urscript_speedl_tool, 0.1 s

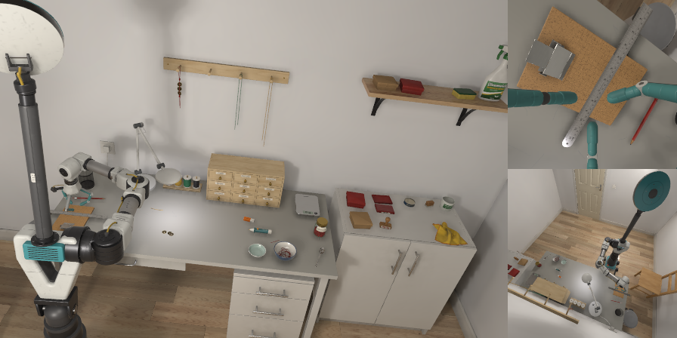R -772 1438 1603, -8 99 14, 5 -13 99, 44, tips 0 -29 168, 25 14 167, -25 14 167. Base. Camera 1503, 6 56 82, 99 -10 0

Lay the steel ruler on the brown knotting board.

speedl(in_tool([-0.057, -0.078, -0.150, -0.49, 0.36, 0.02]), a=5)
rq_move(190)
set_thumb([0.000, 0.000, 0.000])
set_index([0.000, 0.000, 0.000])
set_middle([0.000, 0.000, 0.000])
set_base([0.000, 0.000, 0.00])
